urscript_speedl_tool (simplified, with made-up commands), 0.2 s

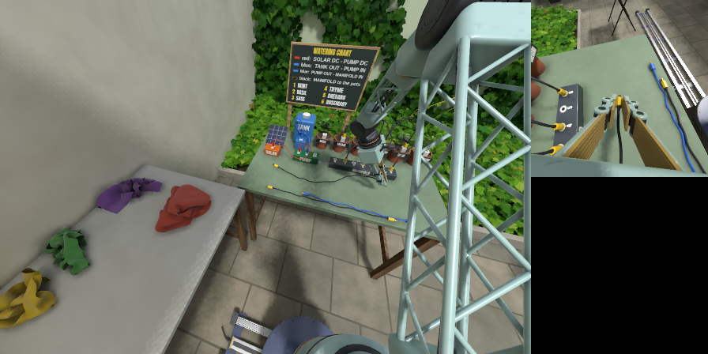R 606 679 619, 53 82 -20, -57 17 -80, 14. Base. Camera 782, 0 73 69, 100 0 0

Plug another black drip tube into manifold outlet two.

speedl(in_tool([-0.046, -0.072, -0.071, -0.10, -0.56, 0.43]), a=5)
rq_move(255)
set_base([0.000, 0.000, 0.00])
